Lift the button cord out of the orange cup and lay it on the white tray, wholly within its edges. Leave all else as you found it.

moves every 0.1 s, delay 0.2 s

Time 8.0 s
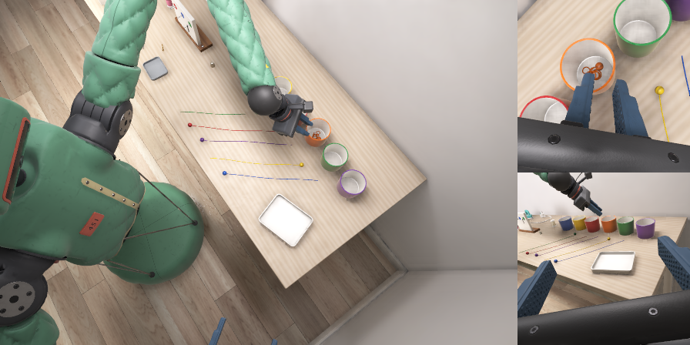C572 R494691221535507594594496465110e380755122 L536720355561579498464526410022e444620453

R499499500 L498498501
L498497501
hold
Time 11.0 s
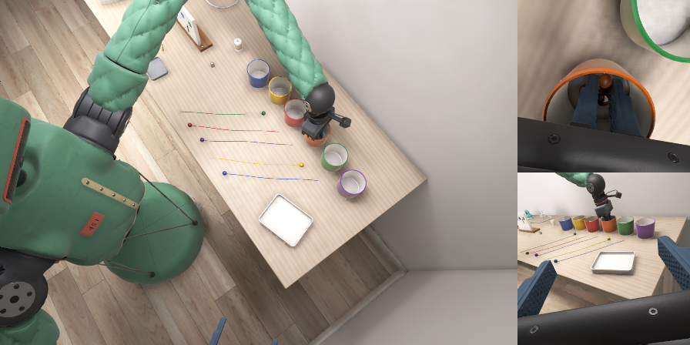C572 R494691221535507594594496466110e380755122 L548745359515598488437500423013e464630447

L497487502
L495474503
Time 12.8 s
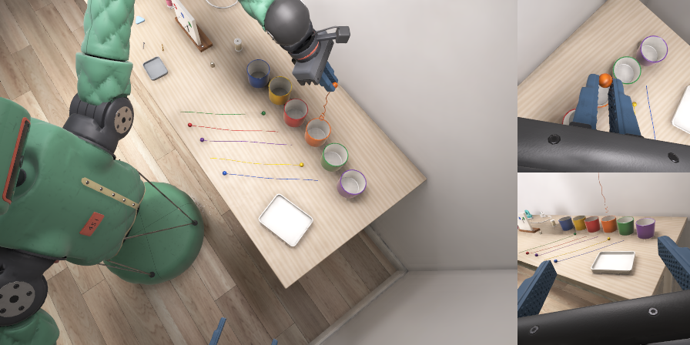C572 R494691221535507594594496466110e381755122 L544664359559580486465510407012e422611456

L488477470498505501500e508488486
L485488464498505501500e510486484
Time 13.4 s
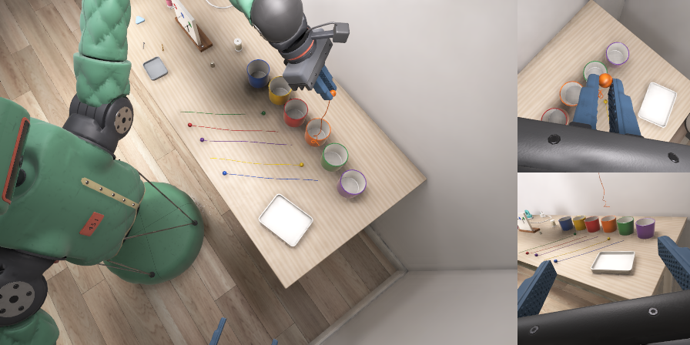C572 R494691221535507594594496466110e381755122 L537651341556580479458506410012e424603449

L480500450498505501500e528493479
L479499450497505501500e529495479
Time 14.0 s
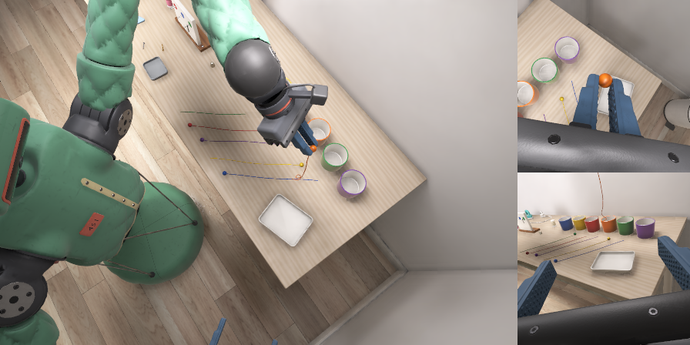C572 R494691221535507594594496466110e380755122 L525651308552580470449501414012e437599437

L489525477497505501500e525506488
L492524483498504501500e531515495
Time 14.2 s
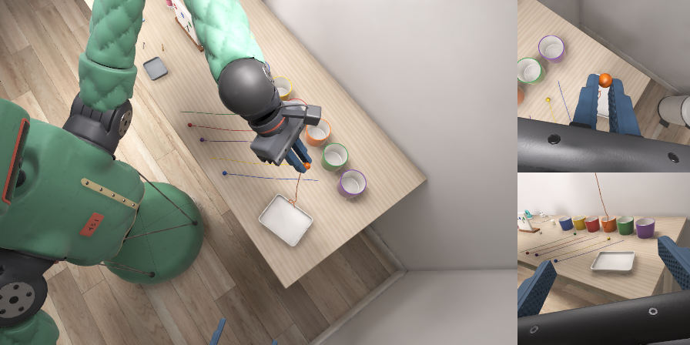C572 R494691221535507594594496466110e380755122 L522653300550580467446499416012e442598434

L495521488498504502500e527514496
L497511495e515507497
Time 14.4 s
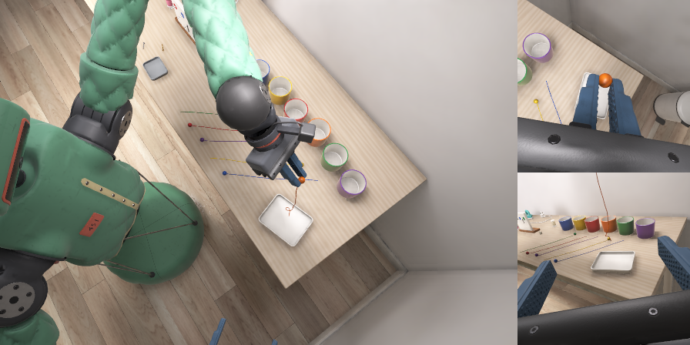C572 R494691221535507594594496466110e380755122 L520659295549580464444497417012e446599431

L498503500499501500500
L498499501
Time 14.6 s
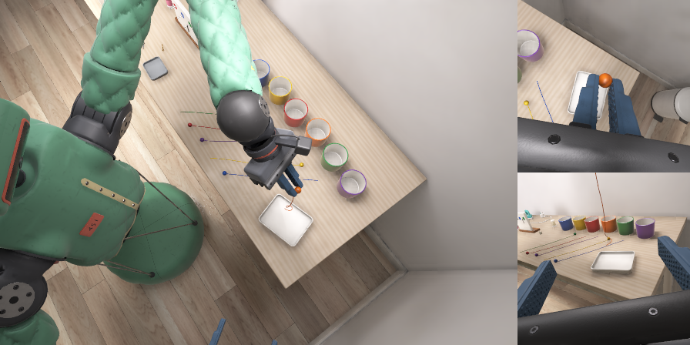C572 R494691221535507594594496466110e380755122 L519664292547580462441496419012e451602431

hold
hold
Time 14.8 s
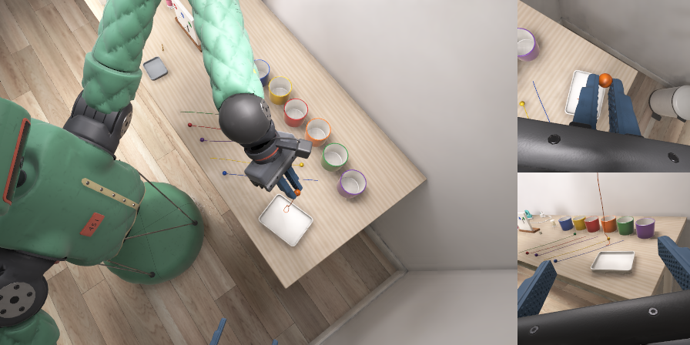C572 R494691221535507594594496466110e380755122 L519665291546580461441495420012e452603431

hold
L499510501
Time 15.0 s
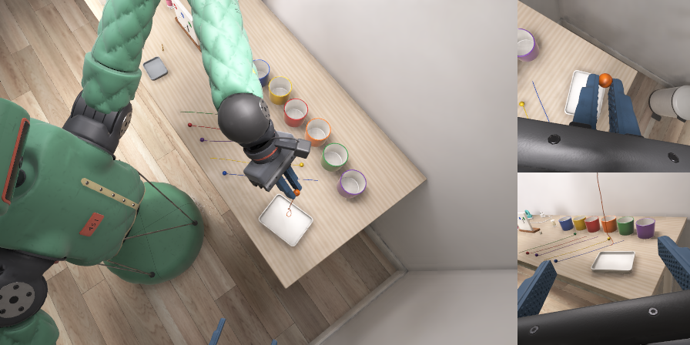C572 R494691221535507594594496466110e380755122 L518665291546579461441495420012e452603431

L499521501500501500500
L499531501500503499500
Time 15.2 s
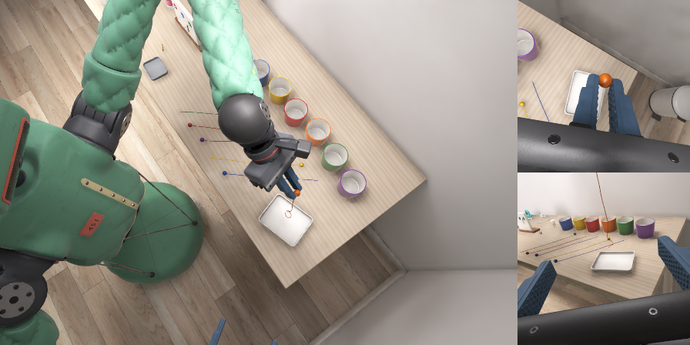C572 R494691221535507594594496466110e380755122 L519665291546580461441495420012e452603431

L499538500500503499500
L499541500500503500500
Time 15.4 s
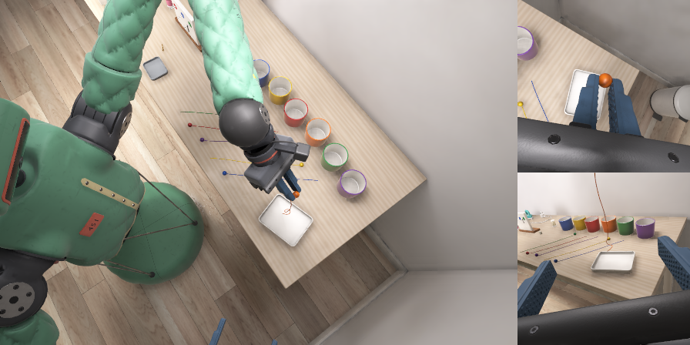C572 R494691221535507594594496466110e380755122 L518670291546580461440495420012e453603431

L499540499501503500500
L499541500501503499500
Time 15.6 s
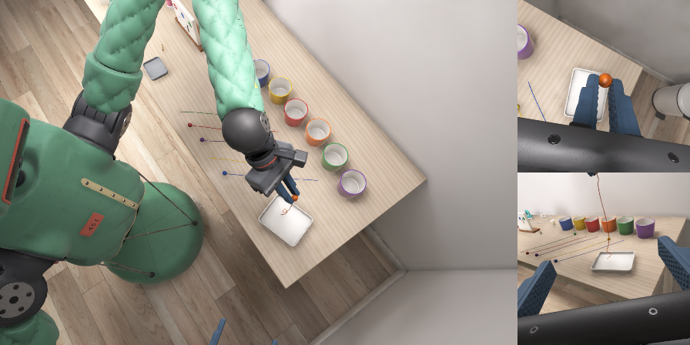C572 R494691221535507594594496466110e380755122 L518678291546579460438496422012e456605430

L498541500500503499500
L498540500500503500500e526518494
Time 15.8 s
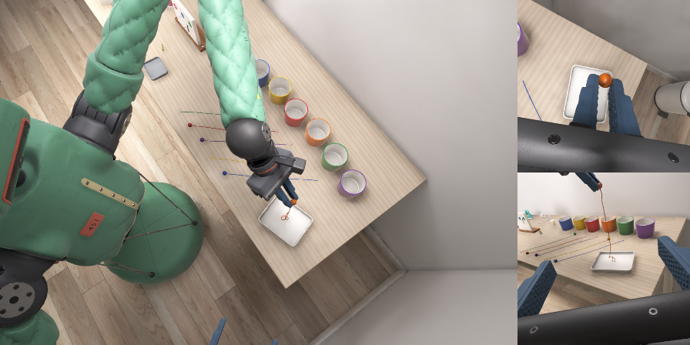C572 R494691221535507594594496466110e380755122 L519687291545580459436496423012e459606429

L499541501500503500500e534532500
L500541502500503499500e532532500
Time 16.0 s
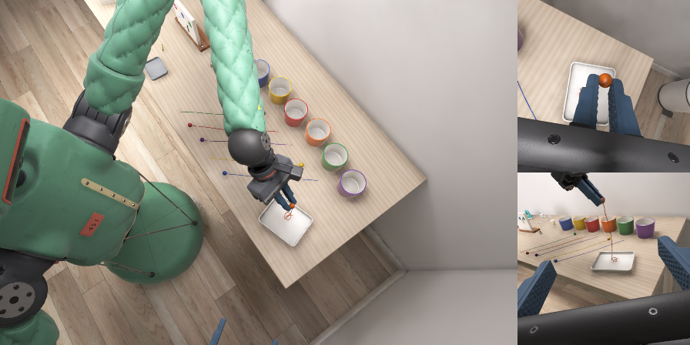C572 R494691221535507594594496466110e380755122 L518696290544579458435497424012e462607427

L500542502500503499500e528524494
L499541501500503499500e526521491
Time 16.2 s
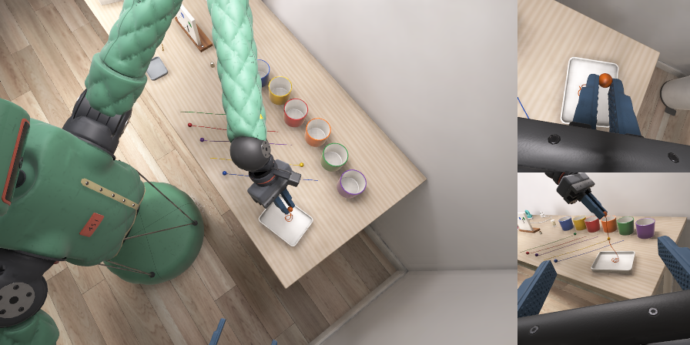C572 R494691221535507594594496466110e380755122 L518706290543580458433497426012e468613428

L499539500500503500500e524521491
L499539501501503500500e525523491
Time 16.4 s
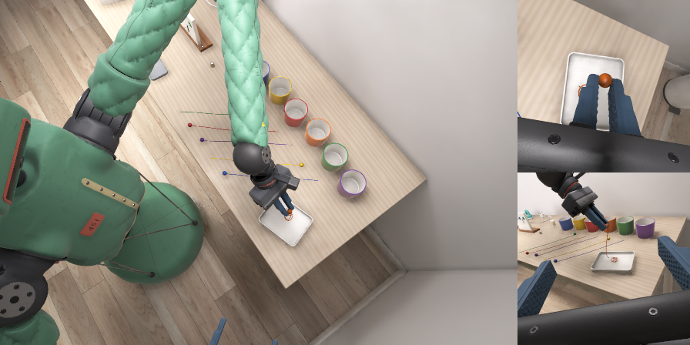C572 R494691221535507594594496466110e380755122 L519717290543579457431498428012e476620427

L500536500501503499500e524524492
L501529499500502499500
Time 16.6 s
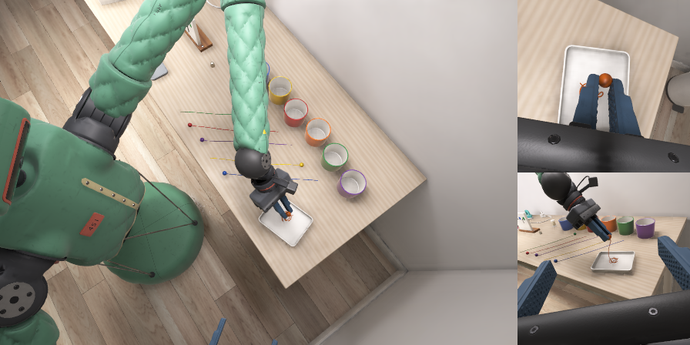C572 R494691221535507594594496466110e380755122 L518724290542579456430498429012e478623426

L502524498500502500500
L503517496
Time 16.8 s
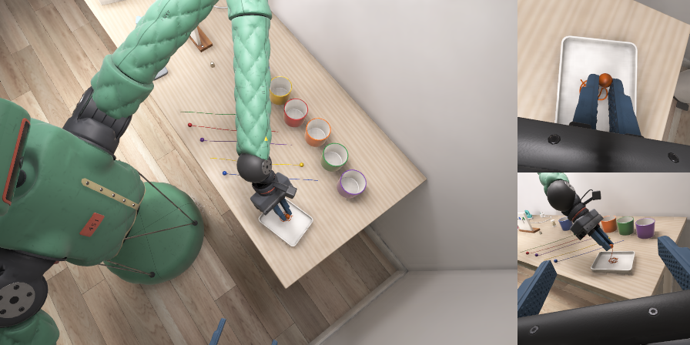C572 R494691221535507594594496466110e380755122 L519734290541580456428499431012e485630424

L503513496
L503510497
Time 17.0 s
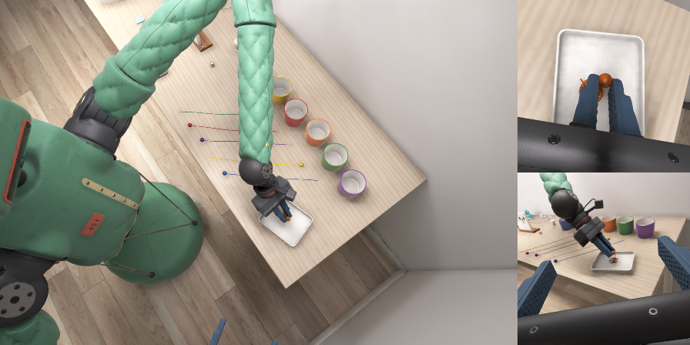C572 R494691221535507594594496466110e380755122 L520739289541580455427499432012e487632422

L502508497
hold
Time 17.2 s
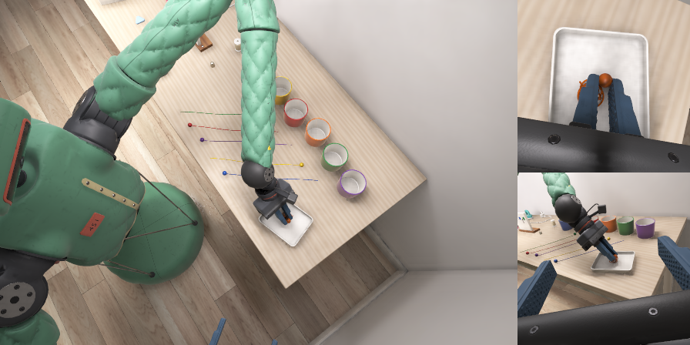C572 R494691221535507594594496466110e380755122 L520741289540580455427499432012e489633421

L500500500
hold
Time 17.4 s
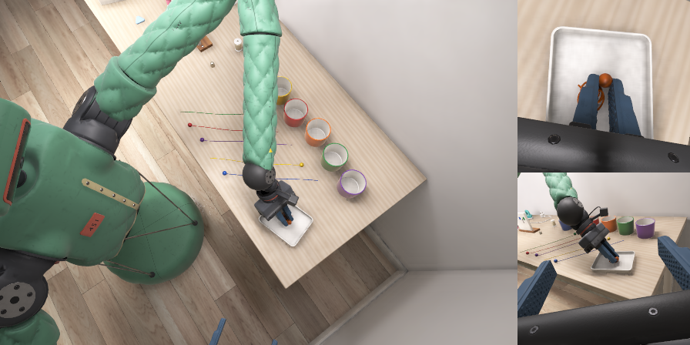C572 R494691221535507594594496466110e380755122 L521743288540580455427499432012e490634420

L499499501
L499499501500500500516
hold
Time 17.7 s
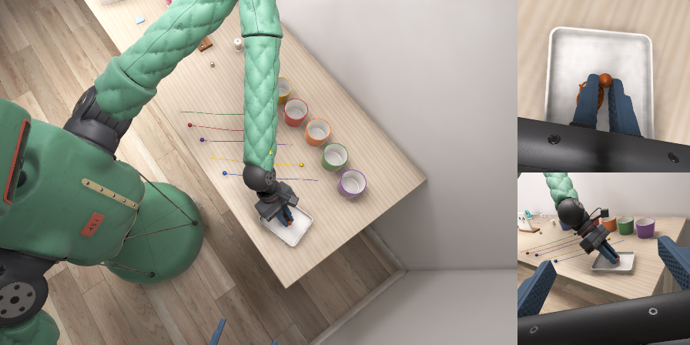C572 R494691221535507594594496466110e380755122 L521744288541580455427499432012e490634420

hold
hold
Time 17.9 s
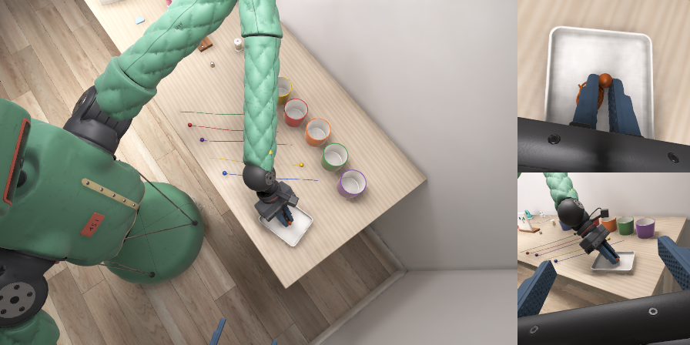C572 R494691221535507594594496466110e380755122 L521744288540580455427499432014e490634420

L499497501
L497487503e497498503
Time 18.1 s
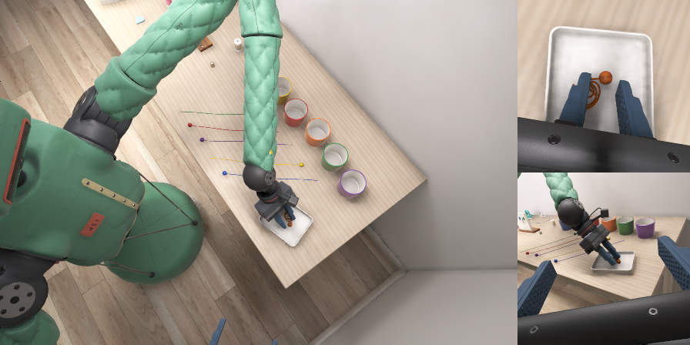C572 R494691221535507594594496466110e380755122 L521744288540580455427499432028e490634420

L494475507500500500521e488489508
L490463511
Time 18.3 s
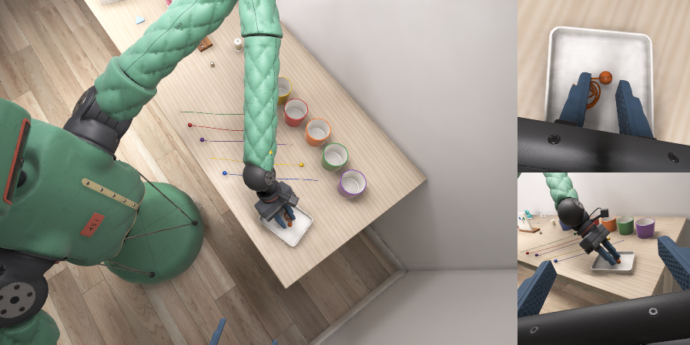C572 R494691221535507594594496466110e380755122 L521744288540580455427499432028e490634420

L487455514500500500540
L485453516500500500535e467477520
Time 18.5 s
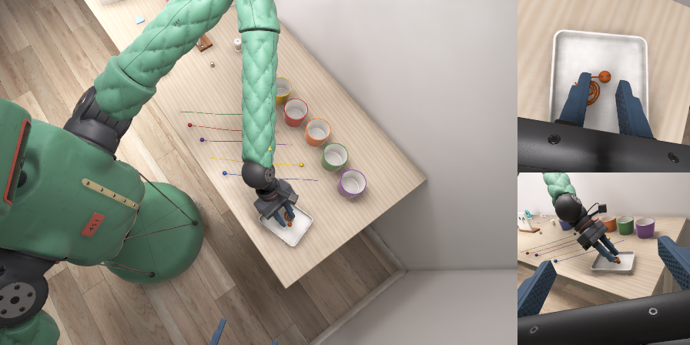C572 R494691221535507594594496466110e380755122 L520739289540580455427499432028e487632423

L485456516e469485522
L488466514e476490517
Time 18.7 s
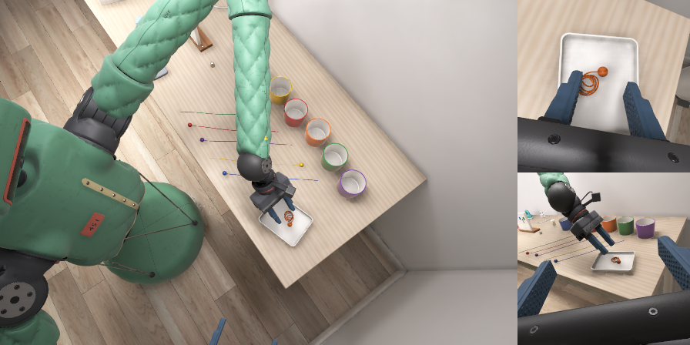C572 R494691221535507594594496466110e380755122 L517729292541580455427499432056e480625427

L492477510500500500500
L495488505
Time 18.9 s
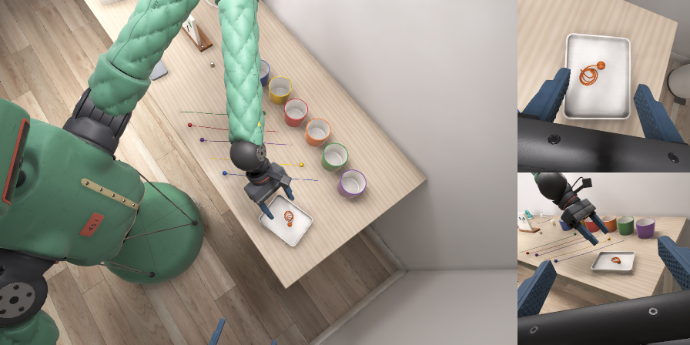C572 R493691221535507594594496466110e380755122 L514719295541579455427499432070e472622433

hold
hold
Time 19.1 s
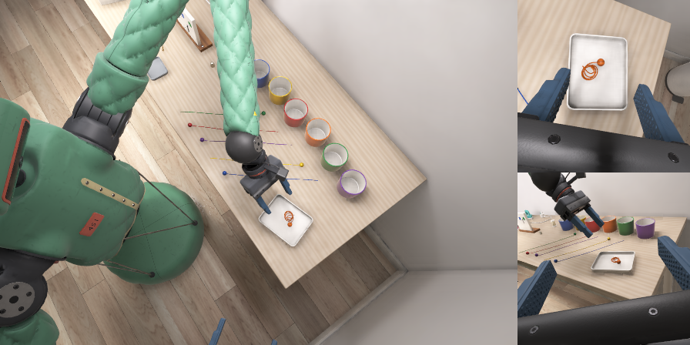C572 R494691221535507594594496466110e380755122 L512714297541579455427499432070e467620436

hold
L499498501
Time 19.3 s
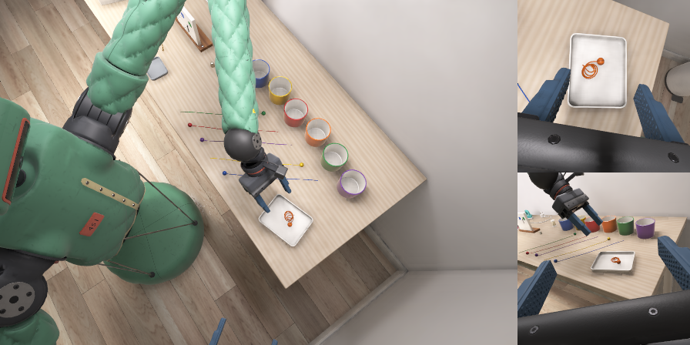C572 R494691221535507594594496466110e380755122 L512714298541580455427499432070e467620436

hold
hold
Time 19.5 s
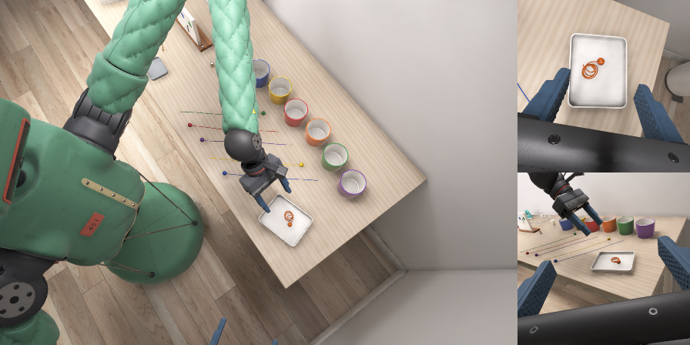C572 R494691221535507594594496466110e381755122 L512714298541580455427499432070e467620436

hold
hold
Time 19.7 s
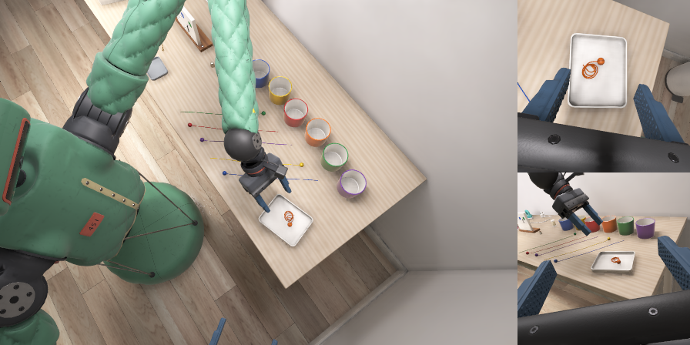C572 R494691221535507594594496466110e380755122 L512713298541580455427499432070e466620436

hold
hold
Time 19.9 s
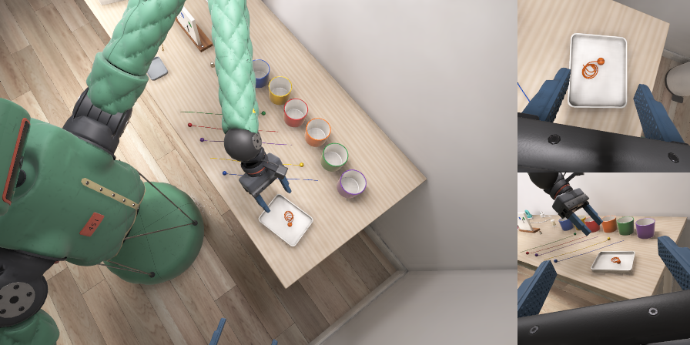C572 R494691221535507594594496466110e380755122 L512713298541580455427499432070e466620436

hold
hold
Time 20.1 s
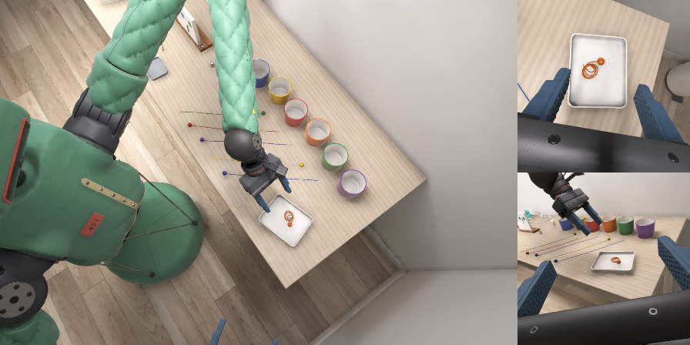C572 R494691221535507594594496466110e380755122 L512713298541580455427499432070e466620436

hold
hold
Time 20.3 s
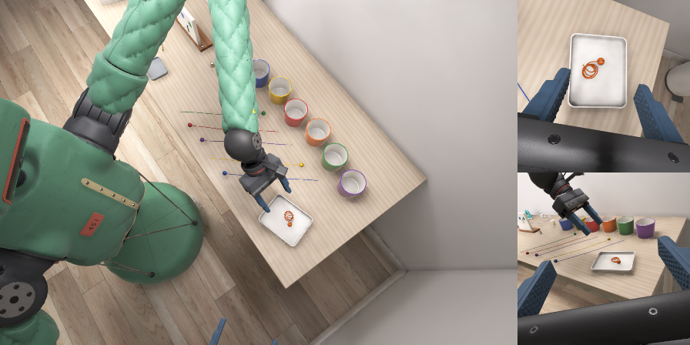C572 R494691221535507594594496466110e380755122 L512713298541580455427499432070e466620436

done
